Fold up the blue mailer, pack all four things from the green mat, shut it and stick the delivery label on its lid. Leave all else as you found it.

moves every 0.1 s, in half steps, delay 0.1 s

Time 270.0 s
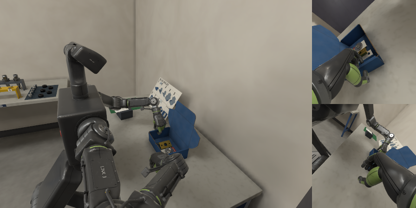C527 R507654380494598516464483592031t515524624i521570625m504570625r488570622l472572609e484592289 L511681487500600499457501590017t517475607i517430607m506457568r490458560l478460554e430644519

Lt500500499m500500507r500500504l500500503
L498500501m500499508r500500502l500500502
L498494501m500499506r500500502
L498486501m499499506
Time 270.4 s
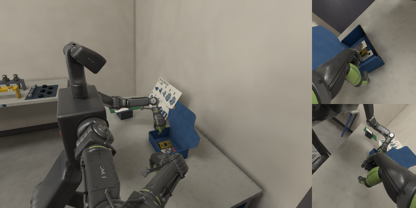C527 R507654380494598516464483592031t515524624i521570625m504570625r488570622l472572609e484592289 L511680487500600499457501590017t517475606i517430607m507457574r490459564l478460558e431644519

L498478501m499499504r500500502l501500501
L497470499m500500501r500501501
L491446500m500500498r500501501
L485422501499498498500l500501501
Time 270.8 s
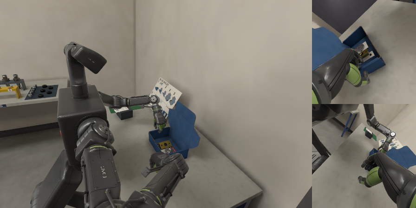C527 R507654380493598516464483592031t515524624i521570625m504570625r488570622l472572609e484592289 L511675487500600499457501590017t517475606i517430607m506456577r490459566l479460559e431642520

L471426501493490495500m500500498
L458444501486482489500
L452456502480478487500
L449460501480478487500
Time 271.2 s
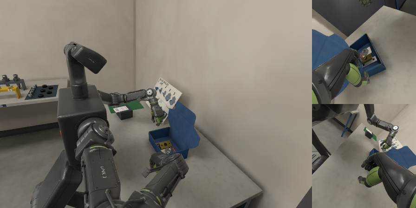C527 R507654380493598516464483592031t515524624i521570625m504570625r488570622l472572609e484592289 L504660487507599491448511584017t517475606i517430607m506456575r490460566l479461560e421640525

L449464501480478487500
L449464501479478486500
L449464501479476486500
L453466499482478487500
